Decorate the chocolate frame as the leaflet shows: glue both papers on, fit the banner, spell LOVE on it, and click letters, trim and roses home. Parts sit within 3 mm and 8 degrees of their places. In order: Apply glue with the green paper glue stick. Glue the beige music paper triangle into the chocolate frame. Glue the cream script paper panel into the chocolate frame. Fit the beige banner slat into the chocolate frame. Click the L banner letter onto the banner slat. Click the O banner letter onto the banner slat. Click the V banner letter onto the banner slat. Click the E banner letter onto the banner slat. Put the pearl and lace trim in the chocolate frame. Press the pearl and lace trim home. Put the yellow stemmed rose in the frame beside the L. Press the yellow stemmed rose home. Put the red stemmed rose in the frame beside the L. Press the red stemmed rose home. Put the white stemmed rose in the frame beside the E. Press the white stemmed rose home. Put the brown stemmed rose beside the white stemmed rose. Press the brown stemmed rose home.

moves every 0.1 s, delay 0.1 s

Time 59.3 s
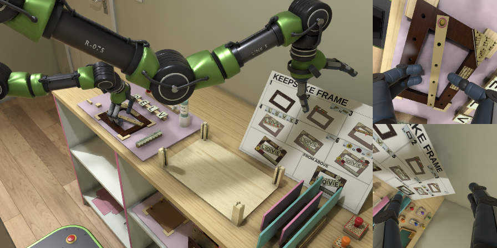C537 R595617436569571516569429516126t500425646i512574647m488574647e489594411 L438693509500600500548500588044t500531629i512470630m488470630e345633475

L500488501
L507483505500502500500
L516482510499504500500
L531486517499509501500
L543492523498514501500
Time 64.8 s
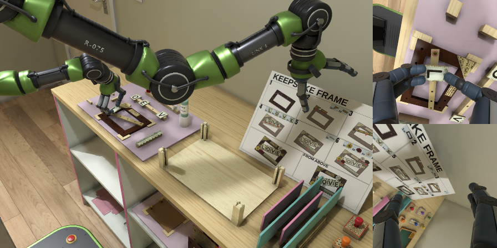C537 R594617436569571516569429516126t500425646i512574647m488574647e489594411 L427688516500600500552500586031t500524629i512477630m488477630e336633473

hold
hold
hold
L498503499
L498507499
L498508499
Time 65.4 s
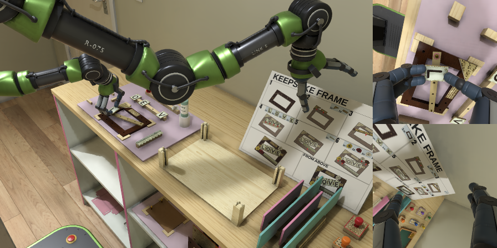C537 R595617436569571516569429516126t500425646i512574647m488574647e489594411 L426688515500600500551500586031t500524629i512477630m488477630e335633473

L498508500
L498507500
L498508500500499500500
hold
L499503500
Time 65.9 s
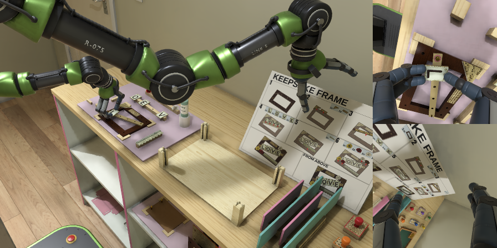C537 R595617436569571516569429516126t500425646i512574647m488574647e489594411 L426691515500600500551500586031t500524629i512477630m488477630e335633473

L499502500500500500500
hold
hold
Lt500490495
Lt500495498i500504499m500504499
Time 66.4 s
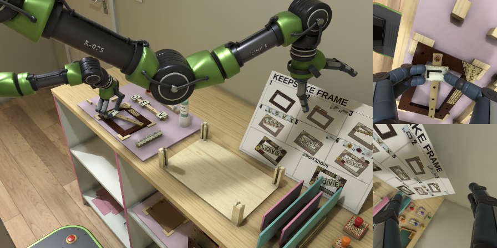C537 R594617436569571516569429516126t500425646i512574647m488574647e489594411 L426692515500600500550500586031t500524629i512477630m488476630e335633473

Lt500501500i500500501m500500501
Lt500502500i500498500m500498500
Lt500503500i500497500m500497500
Lt500505501i500495500m500495500
Lt500506501i500495500m500495500
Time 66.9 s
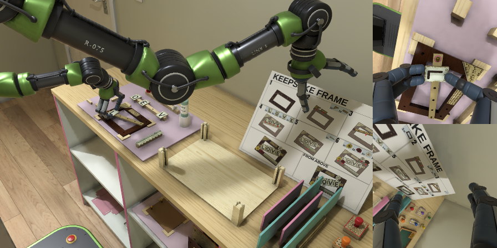C537 R595617436569571516569429516126t500425646i512574647m488574647e489594411 L426692515500600500550500586035t500526628i512474631m488474631e335633473

Lt500504501
hold
hold
L498498500
hold
L499498500
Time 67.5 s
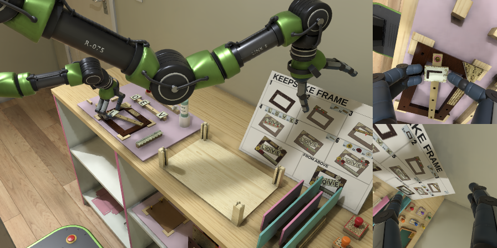C537 R594617436569571516569429516126t500425646i512574647m488574647e489594411 L426692515500600500550500586043t500531629i512470631m488470631e335633473

L499498500
L499497500
L500492501
L501485504
L507483513500502500500
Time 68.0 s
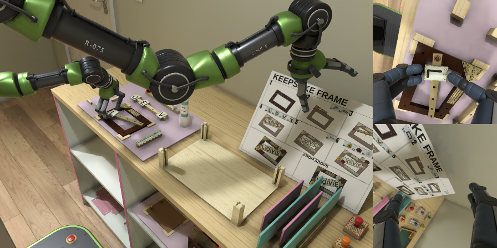C537 R595617436569571516569429516126t500425646i512574647m488574647e489594411 L426691515500600500550500586044t500531629i512470631m488470631e335633473

L513486524500506501500
L522491538499510501500
L529496549498514501500
L533498556498516501500
L534499558499516501500
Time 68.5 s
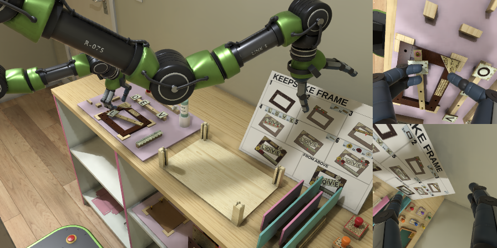C537 R594617436569571516569429516126t500425646i512574647m488574647e489594411 L433687525499600499558502582044t500531629i512470631m488470631e344633476

L529498551499514500500
L523498541500511500500
L514498527500508499500
L507499514
L502499506
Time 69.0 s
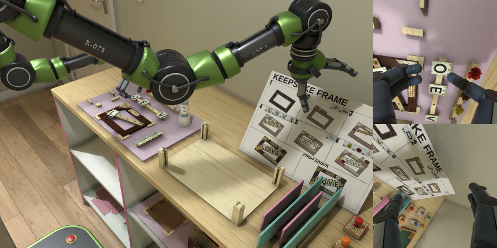C537 R595617436569571516569429516126t500425646i512574647m488574647e489594411 L445686544497600498572504570044t500531629i512470631m488470631e360630487

hold
L499499500500500500500
hold
hold
L499505500
L499511500
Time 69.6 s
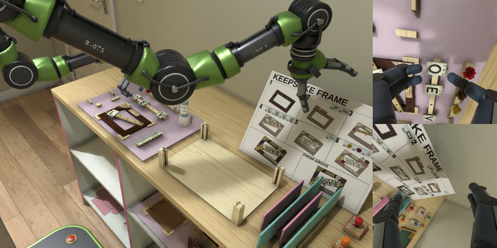C537 R595617436569571516569429516126t500425646i512574647m488574647e489594411 L445686545497600498573503568044t500531629i512470631m488470631e361629488

L499514500
L499513501
hold
L499504500
L499501500
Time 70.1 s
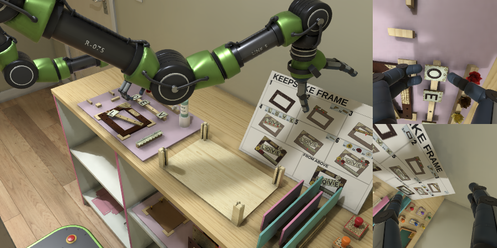C537 R595617436569571516569429516126t500425646i512574647m488574647e489594411 L445691546497600498573504568044t500531629i512470631m488470631e361629488

hold
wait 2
Lt500495500i500505500m500505500
hold
Lt500495500i500505500m500505500
Lt500498500i500505500m500505500
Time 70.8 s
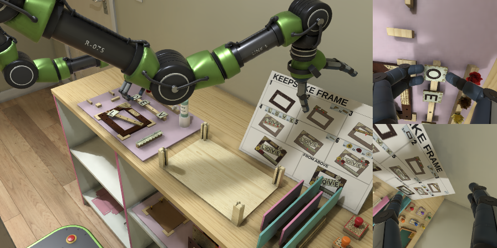C537 R595617436569571516569429516126t500425646i512574647m488574647e489594411 L446691546497600498573503568036t500527629i512474631m488474631e361629488

Lt500501500i500505500m500505500
Lt500498499i500501499m500501499
Lt500495498i500502499m500502499
hold
Lt500495498i500503499m500503499
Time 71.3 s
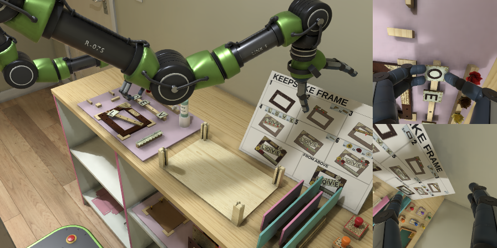C537 R594617436569571516569429516126t500425646i512574647m488574647e489594411 L446691546498600498573503568031t500525629i512477630m488477630e361629488

Lt500495498
Lt500494498i500504498m500504498
Li500505498m500505498
hold
Lt500492497i500506498m500506498
L499499500
L498493498
L497487495t500491496i500507497m500507497
L495483487500498500500
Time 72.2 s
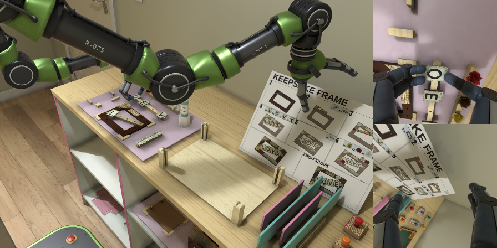C537 R595617436569571516569429516126t500425646i512574647m488574647e489594411 L445690545497600498573504568031t500524629i512477630m488477630e361629488

L492485477500496500500t500489495i500508497m500508497
L488490464501492499500
L484495453501489499500
L482498445501486499500
L481499441501485499500
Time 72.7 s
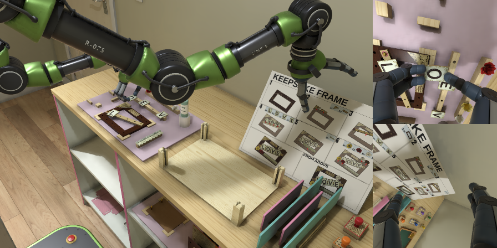C537 R595617436569571516569429516126t500425646i512574647m488574647e489594411 L442686533498600498567502574031t500524629i512477630m488477630e355631482

L482499444501485499500
L483500450501487499500
L487504462501490499500
L490508473
L494507485500497500500
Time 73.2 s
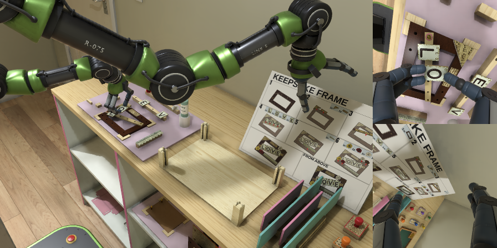C537 R594617436569571516569429516126t500425646i512574647m488574647e489594411 L435686513500600500552500585031t500524629i512477630m488477630e343633475

hold
hold
hold
hold
L498503500500499500500
L497506500500499499500
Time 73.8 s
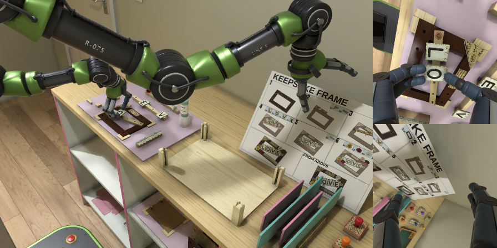C537 R595617436569571516569429516126t500425646i512574647m488574647e489594411 L434688511500600500551500586031t500524629i512477630m488477630e341633475

L497508500
L498508500
L499508500
L499508500
hold
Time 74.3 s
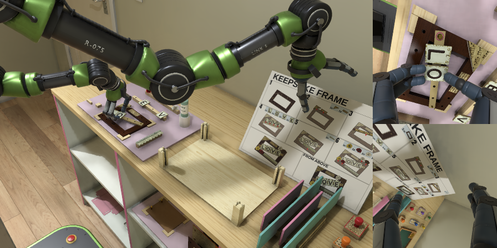C537 R594617436569571516569429516126t500425646i512574647m488574647e489594411 L434691511500600500550500587031t500524629i512477630m488477630e341633474

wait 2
Lt500492497i500506498m500506498
Lt500497499i500502499m500502499
Lt500501500i500499500m500499500
Lt500503500i500498500m500498500
L498501499t500504500i500496500m500496500
Lt500506500i500495500m500495500
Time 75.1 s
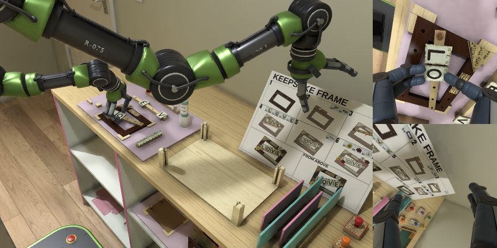C537 R595617436569571516569429516126t500425646i512574647m488574647e489594411 L434692511501600500550499587032t500524628i512476630m488476630e341633474

Lt500506501i500495500m500495500
Li500497500m500497500
Lt500502501
hold
L499499500
hold
L499498501
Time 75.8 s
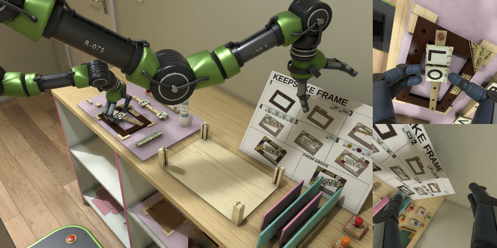C537 R595617436569571516569429516126t500425646i512574647m488574647e489594411 L434692511500600500550500587045t500532629i512470630m488470630e341633474

L499496500
L500493500
L505487500
L513482501500501500500
L529484502499505501500
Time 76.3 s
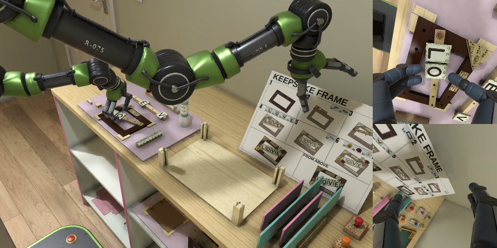C537 R594617436569571516569429516126t500425646i512574647m488574647e489594411 L435690511501600500550500587045t500532629i512470630m488470630e341633474

L545490502499509501500
L560496503499513501500
L568498503499515501500
L571498503499515501500
L568498503498515501500
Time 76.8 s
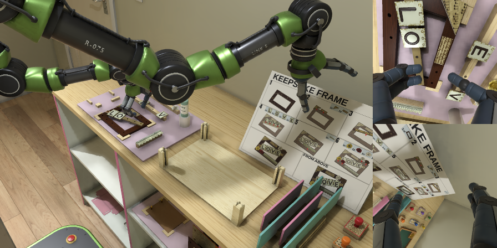C537 R595617436569571516569429516126t500425646i512574647m488574647e489594411 L455687511498600499562502579045t500532629i512470630m488470630e358631478

L557498502499513500500
L544498502499510499500
L526499501499506499500
hold
hold
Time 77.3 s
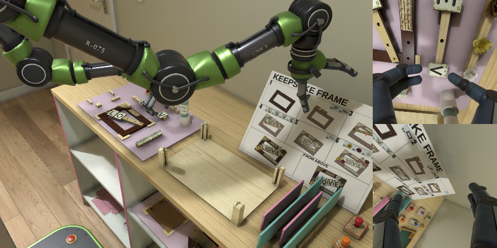C537 R595617436569571516569429516126t500425646i512574647m488574647e489594411 L475686512497600498573504569045t500532629i512470630m488470630e378624482

hold
L499499500
hold
L499502500
L499508500
L498512501501500500500
L498513501
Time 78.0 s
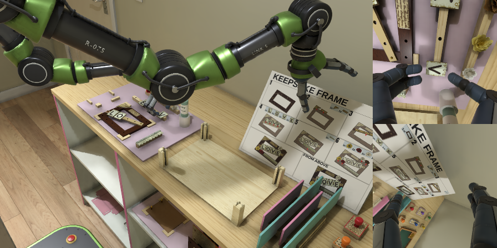C537 R595617436569571516569429516126t500425646i512574647m488574647e489594411 L476687512497600497573504568045t500532629i512470630m488470630e380623483

L499510500
hold
hold
hold
hold
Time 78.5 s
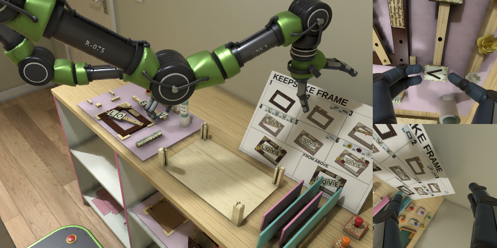C537 R595617436569571516569429516126t500425646i512574647m488574647e489594411 L476691512497600498573503568045t500532629i512470630m488470630e380623483

Lt500496500i500504500m500504500
Lt500495500i500505500m500505500
Lt500495500
Lt500495500i500505500m500505500
Lt500495500i500505500m500505500
Lt500501500i500501500m500500501
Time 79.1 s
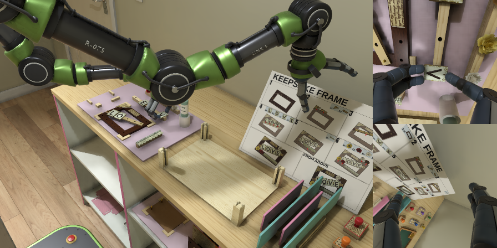C537 R595617436569571516569429516126t500425646i512574647m488574647e489594411 L476691512497600498573503568034t500526629i512475630m488475630e380623483

L498500500t500497499i500502499m500502499
hold
Lt500496499i500502499m500503499
Li500503499
Lt500496498
Lt500495498i500504499m500504499
hold
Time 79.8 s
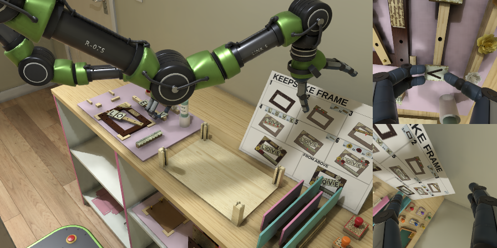C537 R595617436569571516569429516126t500425646i512574647m488574647e489594411 L476691512497600498573503568031t500524629i512477630m488476630e380623483

hold
L497493500t500493497i500505498m500505498
L494487500
L486483498500498499500
L476484496500495499500t500492497i500507498m500506498
L463490493501491499500t500491496m500507498
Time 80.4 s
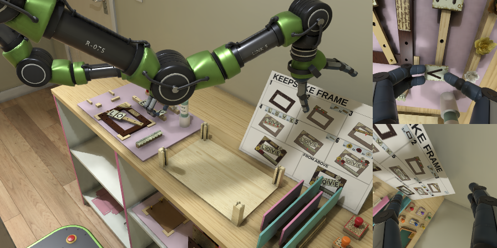C537 R595617436569571516569430516126t500425646i512574647m488574647e489594411 L474688512498600498572503569031t500524629i512477630m488476630e378624482

L453494491501488499500
L444498489501486499500t500490495i500508497m500508497
L441499489501485499500
L445499490501485499500
L453500491501487500500
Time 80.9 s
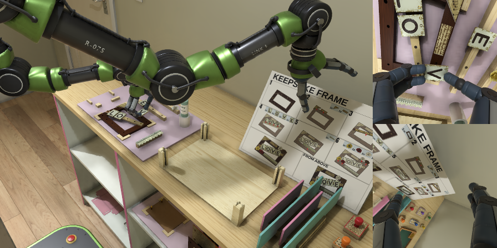C537 R594617436569571516569429516126t500425646i512574647m488574647e489594411 L454686508500600499560501580031t500524629i512477631m488477631e361630478

L464504493501491500500
L474508495
hold
L492504499
hold
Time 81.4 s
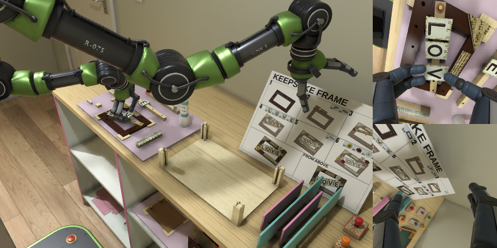C537 R595617436569571516569429516126t500425646i512574647m488574647e489594411 L443688506500600500551500586031t500524629i512477631m488477631e348632476

hold
L499500500500499500500
hold
hold
hold
L498503500
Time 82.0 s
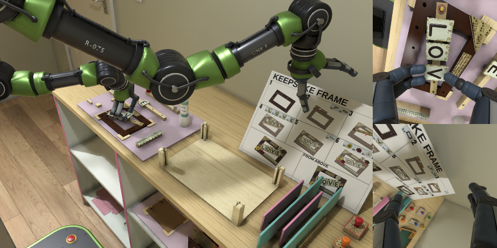C537 R595617436569571516569429516126t500425646i512574647m488574647e489594411 L442688506500600500550500586031t500524629i512477631m488477631e348632476

L497506500500499500500
L497507500
L498507500
L499507500
L499507500
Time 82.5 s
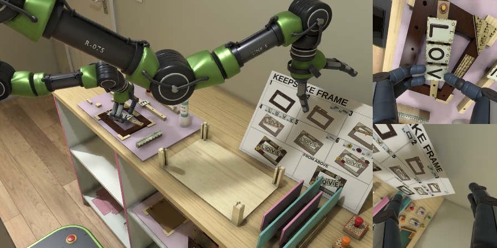C537 R595617436569571516569429516126t500425646i512574647m488574647e489594411 L442690506500600500550500587031t500524629i512477631m488477631e348632476

hold
L498503500
L498502500
Li500509496
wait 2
Lt500495498i500505498m500504498
L498501500t500499500i500500501m500500501
Lt500502500i500498500m500498500
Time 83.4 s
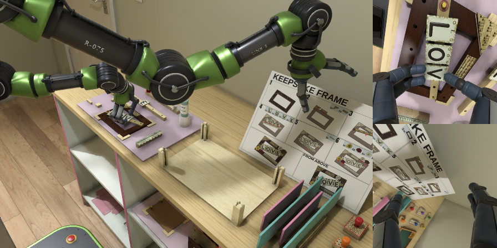C537 R594617436569571516569429516126t500425646i512574647m488574647e489594411 L442692506500600500550500587031t500524629i512477630m488476630e348632476

Lt500503500i500497500m500497500
Lt500505500i500495500m500495500
Lt500506501i500495500m500495500
hold
hold
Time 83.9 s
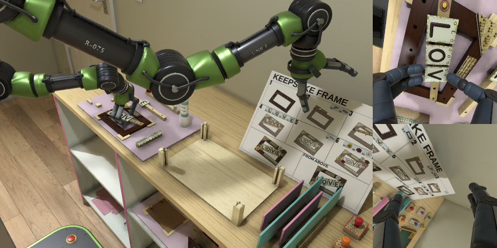C537 R595617436569571516569429516126t500425646i512574647m488574647e489594411 L442692506500600500550500587041t500530629i512471631m488471631e348632476

hold
L499499500
L499498500
hold
L499497500
hold
L499494500
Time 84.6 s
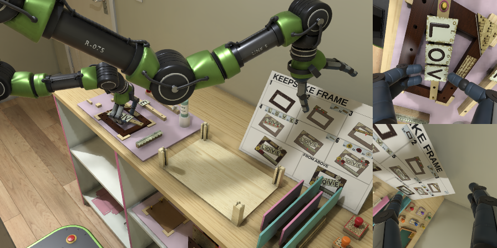C537 R595617436569571516569429516126t500425646i512574647m488574647e489594411 L442692506500600500550500587044t500531629i512470631m488470631e348632476

L499489501
L502485508500501500500
L507485518499504500500
L514489531499508500500
L519494544499513501500
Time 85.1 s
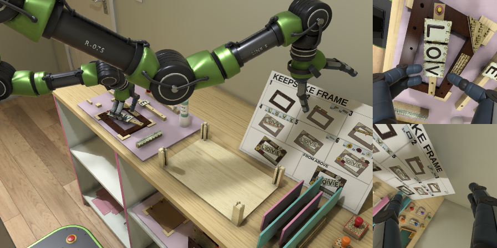C537 R594617436569571516569429516126t500425646i512574647m488574647e489594411 L443688508500600500551500586044t500531629i512470631m488470631e349632476

L523497552499516501500
L524498556499518501500
L522498551499516501500
L518498542499513500500
L512498529499509500500
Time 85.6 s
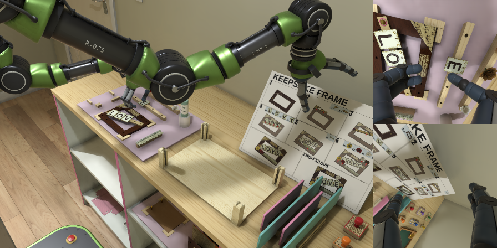C537 R595617436569571516569429516126t500425646i512574647m488574647e489594411 L452687527498600498567503574044t500531629i512470631m488470631e361630483

L506499516
hold
hold
hold
hold
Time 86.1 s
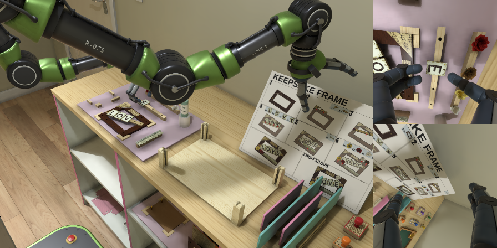C537 R594617436569571516569429516126t500425646i512574647m488574647e489594411 L456686534497600497573504568044t500531629i512470631m488470631e366628487

L498505500501501499500
L498511500
L498514500
L499513500
L499508500
hold
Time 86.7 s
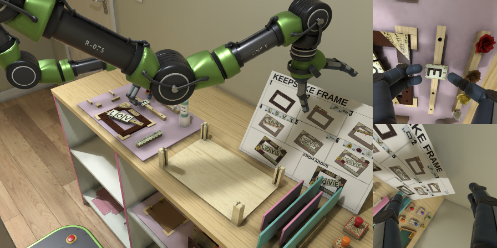C537 R595617436569571516569429516126t500425646i512574647m488574647e489594411 L455690534498600498573503568044t500531629i512470631m488470631e365628486

hold
hold
hold
Lt500495500i500505500m500505500
hold
Lt500495500i500505500m500505500
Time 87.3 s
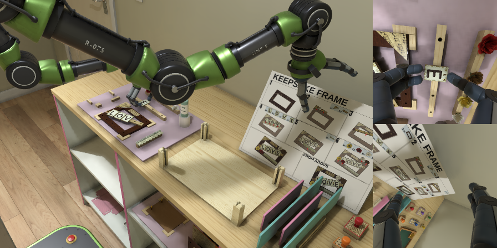C537 R595617436569571516569429516126t500425646i512574647m488574647e489594411 L456691534498600498573503568039t500529629i512472631m488472631e365628486

Lt500495500i500505500m500505500
Lt500501500i500505500m500505500
Lt500498499i500501499m500502499
Lt500497499i500501499m500501499
Lt500495499i500502499m500502499
